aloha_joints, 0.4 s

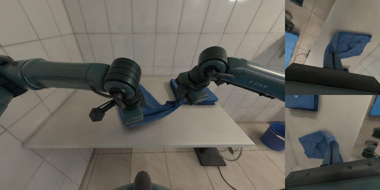R joints 92 49 -75 120 -102 90 139, 459 -158 1026, 40 9 -91, -85 -34 -40, 4. L joints 101 23 -84 125 -99 98 29, 377 39 1023, 41 1 -91, 86 33 39, 5. Torso joints 360. Base. Head 0 36. Camera 117 0 1303, 81 0 -59, 0 -100 0
[1.768, 0.407, -1.467, 2.174, -1.730, 1.709, 0.515, 0.04, 1.597, 0.847, -1.318, 2.091, -1.775, 1.578, 2.425, 0.04, 0.360, 0.000, 0.000, 0.000, 0.001, 0.629]

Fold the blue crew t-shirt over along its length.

[1.781, 0.437, -1.446, 2.065, -1.704, 1.709, 0.398, 0.05, 1.623, 0.756, -1.308, 1.915, -1.754, 1.587, 2.321, 0.04, 0.360, 0.000, 0.000, 0.000, 0.003, 0.629]
